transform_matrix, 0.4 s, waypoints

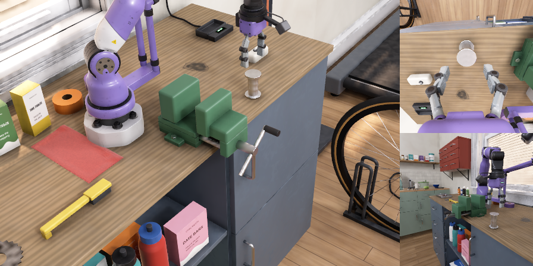R 198 324 996, 0 0 -100, 0 -100 0, 60. Camera 882 -671 1697, -52 59 -61, 77 63 -6
matrix: 1.000 -0.004 0.000 0.198 -0.004 -1.000 -0.002 0.324 0.000 0.002 -1.000 0.996; gripper: 0.060

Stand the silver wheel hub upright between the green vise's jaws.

matrix: 1.000 -0.004 0.000 0.200 -0.004 -1.000 -0.002 0.322 0.000 0.002 -1.000 0.946
